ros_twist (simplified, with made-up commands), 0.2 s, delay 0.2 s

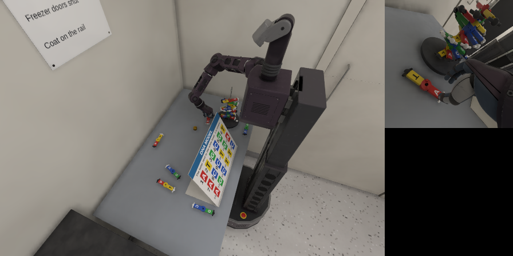R 357 -195 822, 0 0 -100, -98 -20 0, 30, tips 13 18 104, 20 61 105, 5 61 105, -8 33 55, -18 32 50. Base. Camera 72 670 1752, 28 -59 -76, -92 -39 -5

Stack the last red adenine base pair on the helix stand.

twist: {linear: {x: 0.002, y: 0.000, z: -0.104}, angular: {x: 0.00, y: 0.00, z: 0.00}}
gripper: {position: 0.030}
thumb: {thumb_x: 0.000, thumb_y: 0.000, thumb_z: 0.000}
index: {index_x: 0.000, index_y: 0.000, index_z: 0.000}
middle: {middle_x: 0.000, middle_y: 0.000, middle_z: 0.000}
ring: {ring_x: 0.000, ring_y: 0.000, ring_z: 0.000}
little: {little_x: 0.000, little_y: 0.000, little_z: 0.000}
cmd_vel: {linear: {x: 0.000, y: 0.000}, angular: {z: 0.00}}
